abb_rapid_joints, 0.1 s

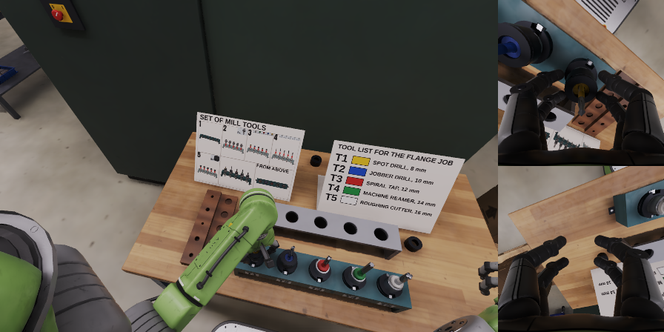R joints 52 -10 77 42 125 142 0, 354 -544 241, 0 1 -100, 28 96 0, 40, tips 19 -28 147, 18 28 147, -18 28 146, -18 -28 146. L joints -28 -44 75 71 47 -129 18, 351 49 156, -1 0 -100, -55 84 0, 49, tips 18 32 147, 18 -32 147, -18 -32 147, -18 32 147. Torso joints 836. Base. Camera 106 14 877, 60 13 -79, 21 -98 0
T_ROB_R: MoveAbsJ [51.7,-9.6,77.1,42.0,125.0,141.5,-0.2], vmax, fine, tool0;
T_ROB_R: g_MoveTo 39.9;
T_ROB_R: Set_thumb [18.9,-28.2,146.6];
T_ROB_R: Set_index [18.4,27.8,146.7];
T_ROB_R: Set_middle [-18.4,28.2,146.3];
T_ROB_R: Set_ring [-18.4,-28.2,146.3];
T_ROB_L: MoveAbsJ [-28.4,-43.7,75.3,71.0,46.5,-128.8,17.8], vmax, fine, tool0;
T_ROB_L: g_MoveTo 48.6;
T_ROB_L: Set_thumb [18.4,32.2,146.6];
T_ROB_L: Set_index [18.4,-32.4,146.9];
T_ROB_L: Set_middle [-18.4,-31.9,146.6];
T_ROB_L: Set_ring [-18.4,32.0,146.9];
Set_torso [836.3];
Set_base [0.0,0.0,0.0];

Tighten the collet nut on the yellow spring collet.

T_ROB_R: MoveAbsJ [51.7,-9.5,77.0,41.9,125.0,141.5,-0.2], vmax, fine, tool0;
T_ROB_R: g_MoveTo 40.0;
T_ROB_R: Set_thumb [18.5,-28.7,146.1];
T_ROB_R: Set_index [18.4,27.7,146.8];
T_ROB_R: Set_middle [-18.4,28.5,146.2];
T_ROB_L: MoveAbsJ [-28.4,-46.4,80.2,67.0,44.7,-125.8,43.8], vmax, fine, tool0;
T_ROB_L: Set_index [18.4,-32.6,146.4];
T_ROB_L: Set_middle [-18.4,-32.1,146.4];
T_ROB_L: Set_ring [-18.4,31.6,146.8];
